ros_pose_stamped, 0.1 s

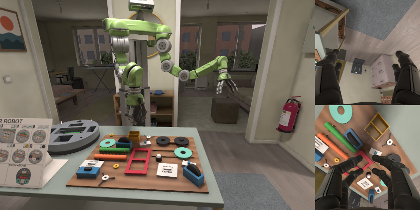R 500 -312 175, 1 0 -100, -15 99 0, 21, tips 18 -18 147, 18 18 146, -18 18 147, -18 -18 147. L 550 455 221, 41 -14 -90, 32 95 0, 126, tips 18 74 147, 18 -74 147, -18 -74 147, -18 74 147. Base. Camera 1175 -658 506, -77 55 -31, 59 81 -1
right_pose: {position: {x: 0.5002, y: -0.3124, z: 0.1749}, orientation: {x: -0.075, y: 0.997, z: -0.001, w: 0.002}}
right_gripper: {position: 0.0208}
right_thumb: {thumb_x: 0.0184, thumb_y: -0.0184, thumb_z: 0.1466}
right_index: {index_x: 0.0184, index_y: 0.0184, index_z: 0.1464}
right_middle: {middle_x: -0.0184, middle_y: 0.0185, middle_z: 0.1467}
right_ring: {ring_x: -0.0184, ring_y: -0.0185, ring_z: 0.1467}
left_pose: {position: {x: 0.5496, y: 0.4552, z: 0.2213}, orientation: {x: 0.160, y: 0.961, z: -0.037, w: 0.221}}
left_gripper: {position: 0.1261}
left_thumb: {thumb_x: 0.0184, thumb_y: 0.0740, thumb_z: 0.1466}
left_index: {index_x: 0.0184, index_y: -0.0740, index_z: 0.1466}
left_middle: {middle_x: -0.0184, middle_y: -0.0740, middle_z: 0.1466}
left_ring: {ring_x: -0.0184, ring_y: 0.0741, ring_z: 0.1465}
base: {forward: 0.0000, left: 0.0000, turn_left: 0.000}

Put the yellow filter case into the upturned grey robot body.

right_pose: {position: {x: 0.4806, y: -0.3068, z: 0.1534}, orientation: {x: -0.158, y: 0.988, z: -0.002, w: 0.003}}
right_gripper: {position: 0.0211}
right_thumb: {thumb_x: 0.0184, thumb_y: -0.0185, thumb_z: 0.1466}
right_index: {index_x: 0.0184, index_y: 0.0185, index_z: 0.1462}
right_middle: {middle_x: -0.0184, middle_y: 0.0194, middle_z: 0.1460}
right_ring: {ring_x: -0.0184, ring_y: -0.0194, ring_z: 0.1460}
left_pose: {position: {x: 0.5489, y: 0.4546, z: 0.2215}, orientation: {x: 0.160, y: 0.961, z: -0.037, w: 0.221}}
base: {forward: -0.0001, left: -0.0002, turn_left: 0.000}
